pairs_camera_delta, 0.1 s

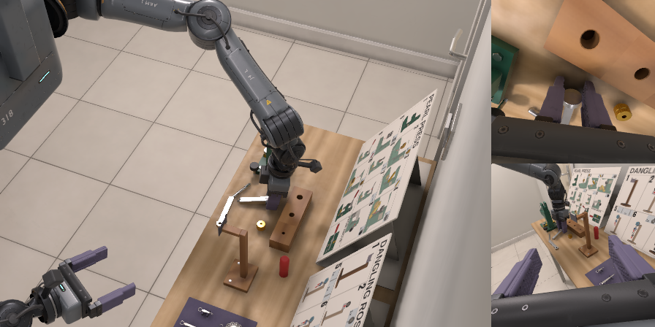R -251 208 1225, 77 -32 55, 62 59 -52, 94. L 68 94 1644, -14 65 75, -4 75 -66, 27. Base. Camera 2114, 0 -66 -75

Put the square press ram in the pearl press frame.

L: position x=+0 y=-3 z=-2 rotation rx=+0.0 ry=+2.0 rz=-1.8 grip=-26 | base forward=+0 left=+0 turn_left=+0.0
